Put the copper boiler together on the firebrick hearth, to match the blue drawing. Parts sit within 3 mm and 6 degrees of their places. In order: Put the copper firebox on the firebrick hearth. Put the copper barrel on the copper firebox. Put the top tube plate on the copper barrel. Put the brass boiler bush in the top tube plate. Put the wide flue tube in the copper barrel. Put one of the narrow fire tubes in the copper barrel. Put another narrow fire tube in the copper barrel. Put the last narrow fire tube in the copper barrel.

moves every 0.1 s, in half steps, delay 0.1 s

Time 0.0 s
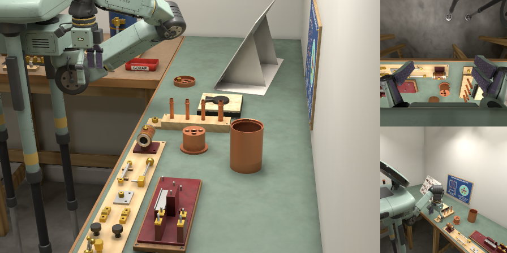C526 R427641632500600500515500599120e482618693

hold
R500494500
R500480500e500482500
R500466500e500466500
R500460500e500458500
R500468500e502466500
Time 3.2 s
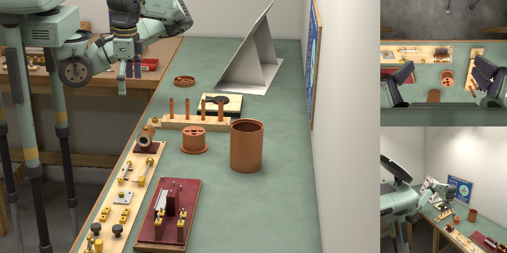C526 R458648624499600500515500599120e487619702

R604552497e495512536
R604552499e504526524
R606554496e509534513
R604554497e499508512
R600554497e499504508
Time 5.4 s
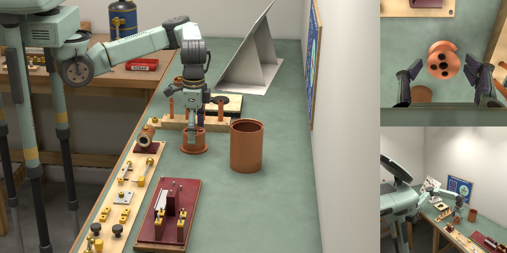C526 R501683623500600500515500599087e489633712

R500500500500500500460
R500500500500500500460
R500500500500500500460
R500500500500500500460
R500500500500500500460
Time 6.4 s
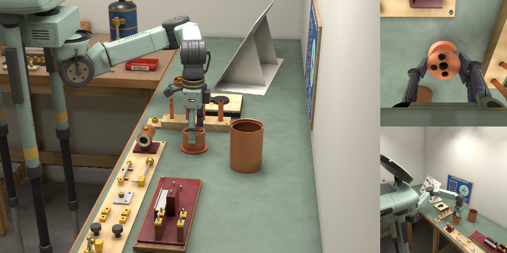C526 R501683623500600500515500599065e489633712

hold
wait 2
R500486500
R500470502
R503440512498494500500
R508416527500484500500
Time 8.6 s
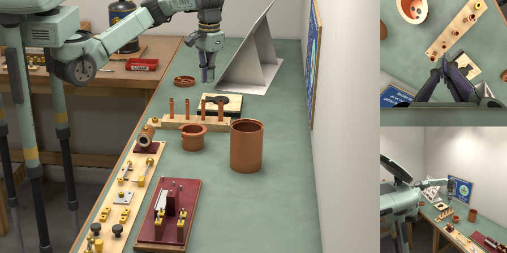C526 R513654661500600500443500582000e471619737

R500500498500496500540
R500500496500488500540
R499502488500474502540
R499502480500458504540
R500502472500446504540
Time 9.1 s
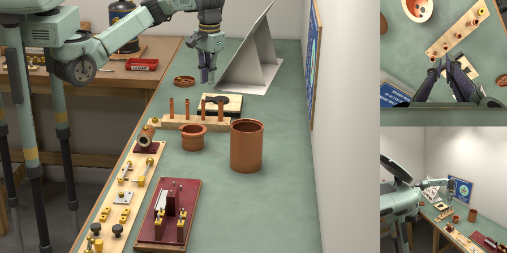C526 R513655659499600500432499574014e471618736

R500502468500438504540
R498502466500436504540
R500502466500432504540e514498477
R500502468502434504540e518504477
R500504468502432506540e520506474
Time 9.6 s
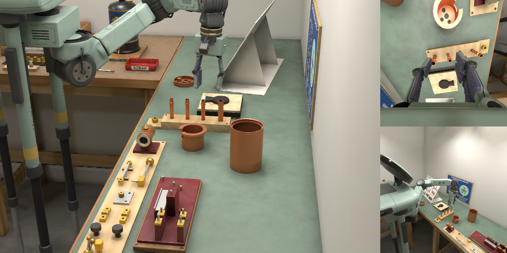C526 R513655650495600499403496524058e473613729

R498504466502432506540e518506475
R498504466502434506533e512496475
R500504466504434504500e512498475
R500502468504434504500e516506475
R500504466504432506500
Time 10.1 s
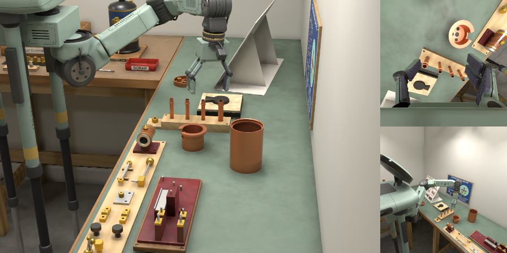C526 R512656641491600498407491463102e477613722

R498504466507432508500e512500473
R498504466506434506500e516506473
R498510470506434506500e510502477
R498516472507434510500e513508479
R496522474507436516500e519524481
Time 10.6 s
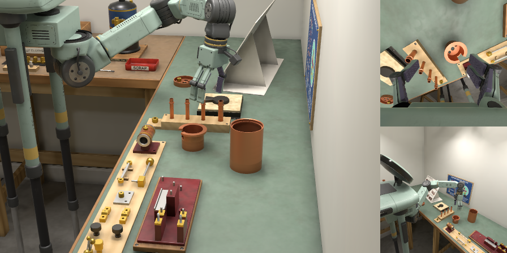C526 R512658633487599497447491416104e481614715

R494530478506442526500e521532482
R493534482505448538500
R491538487503454548500
R491540491506460552500e523544482
R492538495508464552500e521540480
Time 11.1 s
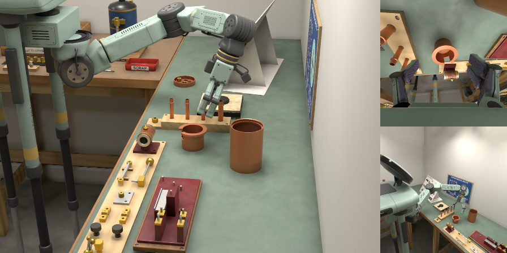C526 R510666628459591490497488401104e487623710

R492534497510468549500
R496528498509474539500
R498518500508484526500
R498508500505492516500
hold
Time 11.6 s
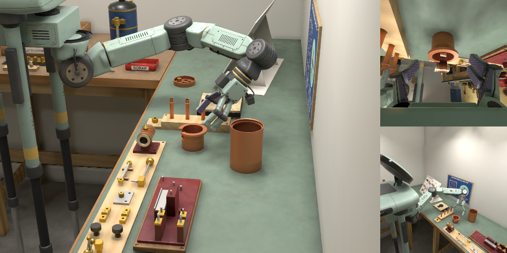C526 R509674627432572484523500403104e491633706

hold
hold
R492506501500498498500
R486514499
R480520497498498500500
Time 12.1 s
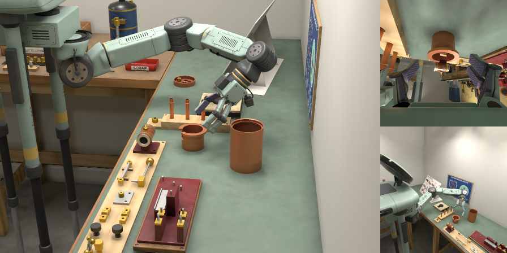C526 R507675627432571484524500403104e491634706

R476526496498498500500
R476526496
R478524496
R482520495
R486516497
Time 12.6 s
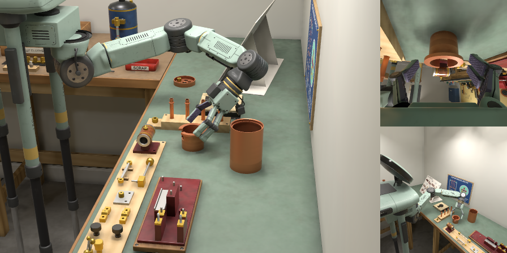C526 R501681626432571482524500403104e490636710

R492508499
hold
hold
R500500500500498500460
R500500500500498500460
R500500500500500500460
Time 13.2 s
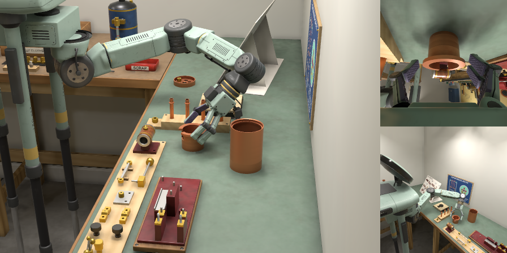C526 R500682626432571482525499403104e490636711

R500500498500502500460
R500500498500500500460
R500500500500500500460
R500500500500500500490
R500500500500500500490
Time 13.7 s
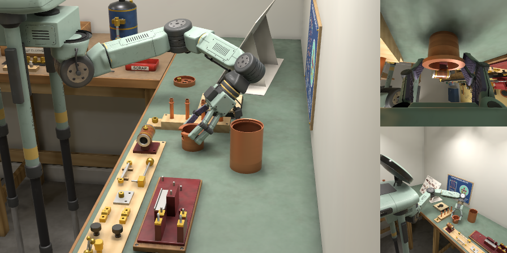C526 R500682626432571482525500403082e490636711

R500500500500500500490
hold
hold
hold
R500492500502500496500
R500486500503500490500
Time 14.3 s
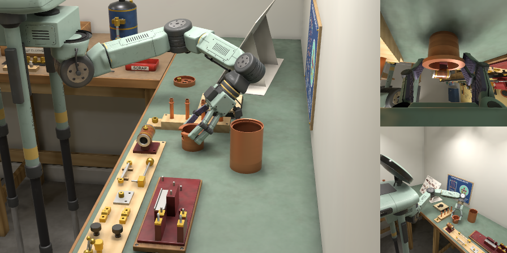C526 R500682626432571482525500403082e490636711

R502482500506500475500
R504484498509502463500
R506482498513500453500
R508486499514500445500e479450512
R508490499516500441500e489482513
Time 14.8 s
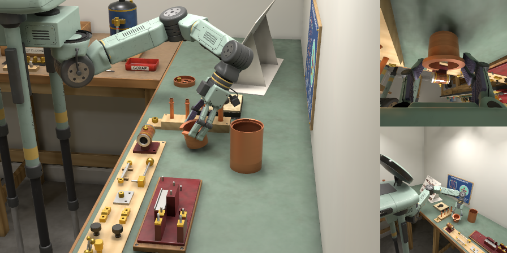C526 R501679625453587488525500403082e487624712

R508494497515500437500e496498506
R508496497515500437500e500498498
R508498497517500435500e501494490
R508500497517500433500e502488478
R508502497517500435500e508492469
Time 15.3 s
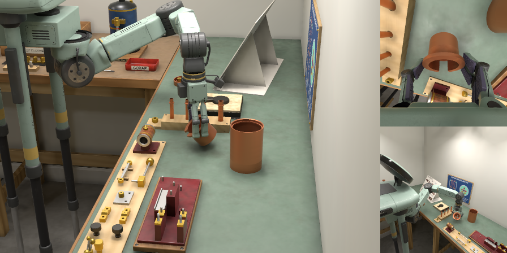C526 R503679625509600502525500403082e485621713

R506502498516500439500e505484462
R504504498514500447500
R504502498511500461500
R502498498508500473500
R500498502503500488500
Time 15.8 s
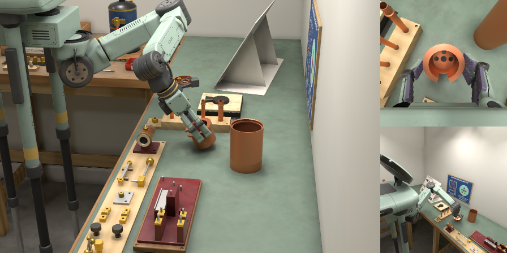C526 R505680624556581514525500403082e486616704

hold
hold
hold
R498500498502500500500
R496504498
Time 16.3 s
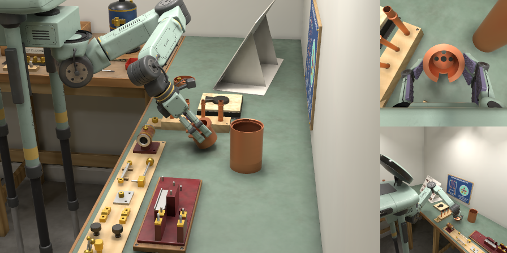C526 R505680624560578515525500403081e485615702

R492502499500500502500
R484502497498500506500
R482504495499500510500
R482506495499500510500
R484506495499500510500
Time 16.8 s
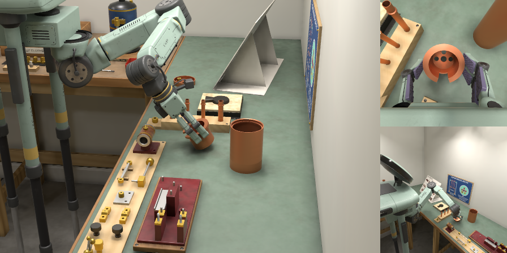C526 R502681624558580515525500403081e486615701

R482508495497500510500
R482512495497500510500
R482514495499500508500
R482518495499502510500
R482522495499502510500
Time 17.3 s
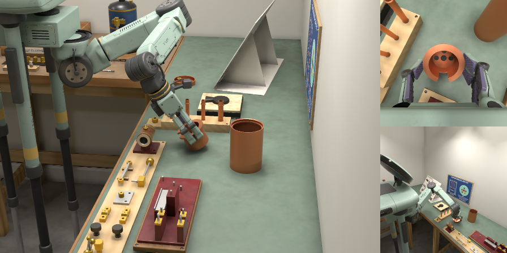C526 R498681623552584513525500403082e486617702

R484524497499500512500
R486528497499500512500
R490530499499500512500
R490530501499500512500
R492528503501500512500
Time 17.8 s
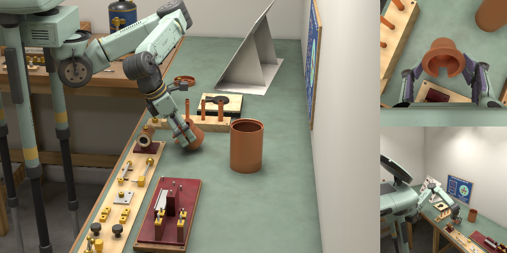C526 R493682621546588511524499403082e487619701

R494528504501500512500
R500526504
hold
hold
hold
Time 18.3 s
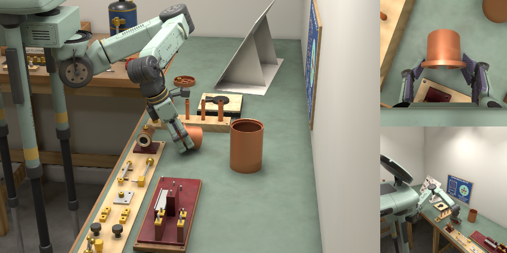C526 R492687621540591511524501403081e488622702

R498502500
R496504498
R494508498
R496510498500500502518
hold
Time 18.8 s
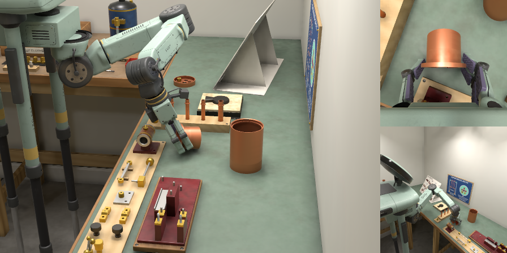C526 R491688621540591511525501403081e489622702

hold
hold
hold
hold
hold
hold
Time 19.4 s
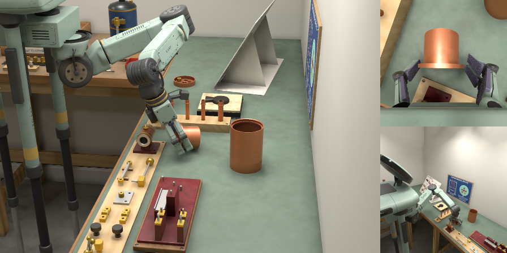C526 R491689621540591511524501403099e489622701

R500500502498500506500
R502496504495500516500
R507492508490502531500
R511488507487502543500
R515488507486500555500
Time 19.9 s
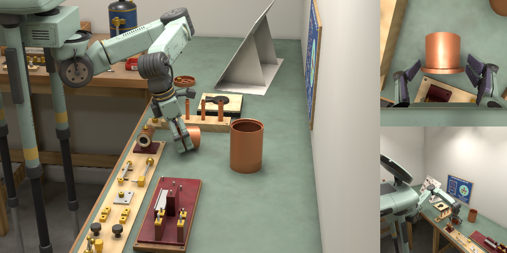C526 R492687622525597506524500403099e489626706

R516490505484500561500
R514492503485500563500
R514496503485500565500e512580503
R516502503485500563500e512572493
R518506505485500563500e507548491
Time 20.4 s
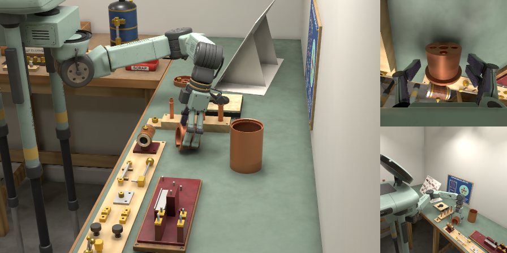C526 R496685623468595492523500403099e491643713

R516508505486500557500
R512508503487500549500
R506506502493500537500
R504502502496500522500e503492492
hold
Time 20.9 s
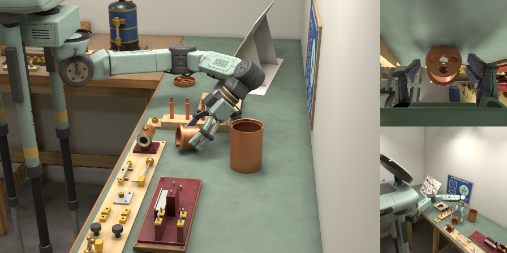C526 R499687624430570483523500403099e493656709

R500500500500500502500
hold
hold
R500498500500500500460
R500498500500500500460
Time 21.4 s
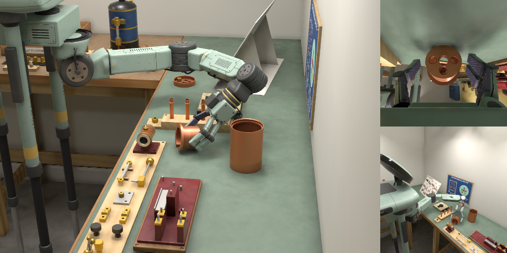C526 R499687624429568483523500403099e493653709

R502500500500500500460
R500500500500500500460
R500500500500500500460
R500500500500500500460
R500500500500500500460
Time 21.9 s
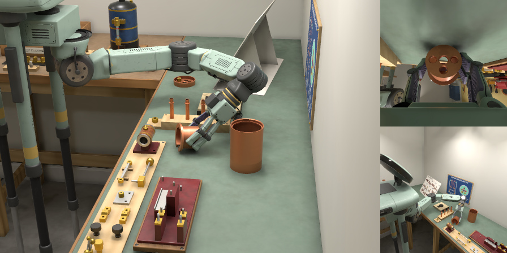C526 R499686624429568483523500403066e493653709

R500500500500500500490
R500500500500500500490
R500500500500500500490
hold
hold
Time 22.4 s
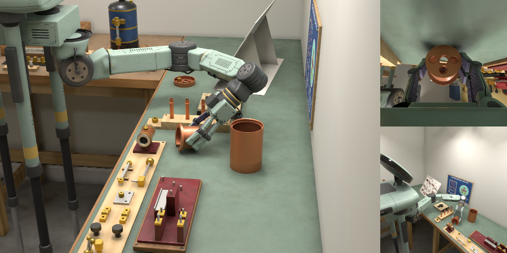C526 R499686624429568483523500403065e493653709

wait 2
R500492500500498496500
R502484500501498492500
R502478502505500484500
R502478502506500473500
R506478502509498461500
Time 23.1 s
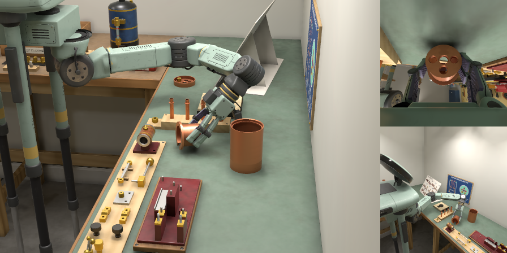C526 R500684624435575485524500403065e492650710

R508480501513498453500
R508482501514498449500
R510484503514498443500
R512488505514498441500
R512490505516500441500
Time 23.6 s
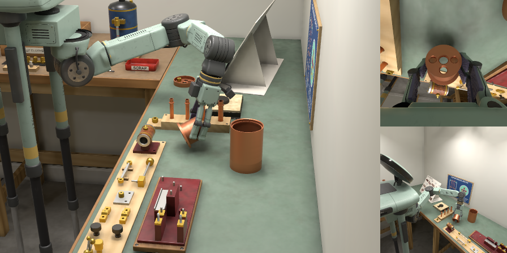C526 R502680625477597494526500403065e489632713

R514494505516500443500e483452493
R518496505516498443500e493476488
R520498505516498443500e503496482
R518498505516498445500e502486474
R518500505516498445500e502480466
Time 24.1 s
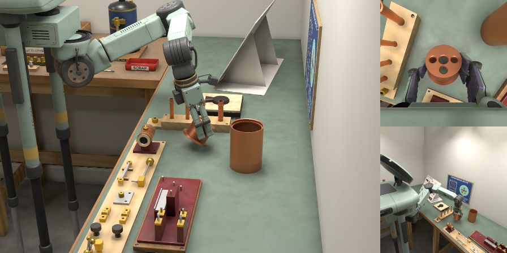C526 R507680626531595508527500404065e486621712

R518500505516498447500e507490463
R518502505514498449500e509494457
R518502505513498455500
R514498505512498467500
R506498504507500481500
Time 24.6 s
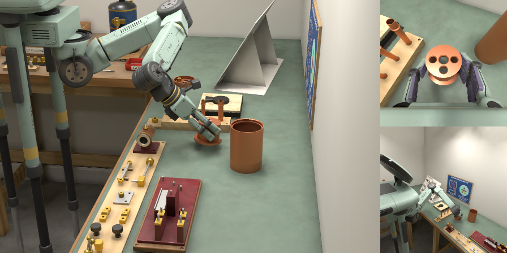C526 R512681627569570520528499404065e487617702

R502498502503500492500
hold
hold
R500506500
R500516500
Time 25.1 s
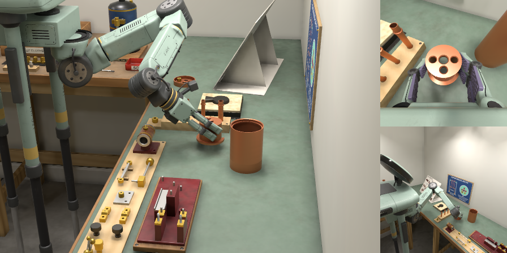C526 R512681627573565522529500404065e487616699

R500520500500500498500
R498518500
R498514500
R500512500500500500521
hold
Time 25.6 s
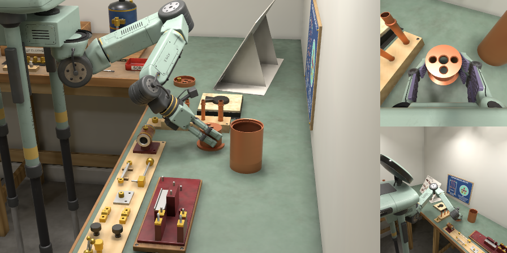C526 R513686627573565522529500404065e488618698

R498502500
hold
hold
hold
hold
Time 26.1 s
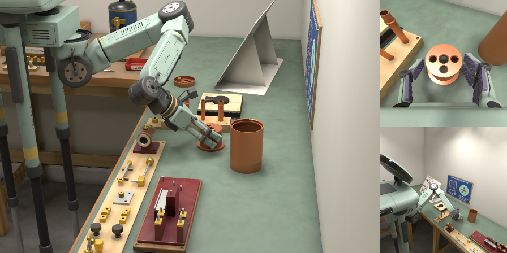C526 R512686627573565522529500404086e488619698

hold
R500500500498498506500
R500498500497498514500
R502494500492498525500
R502492500487496537500
R502492502483494545500
